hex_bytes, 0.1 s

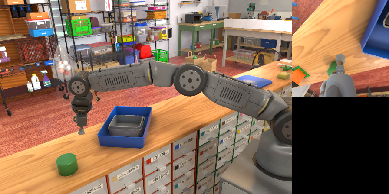R -257 438 709, -17 98 3, 95 16 29, 40. Camera 510, -2 39 92, 100 4 0

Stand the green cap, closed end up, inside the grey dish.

8468257FF7FE80481B000
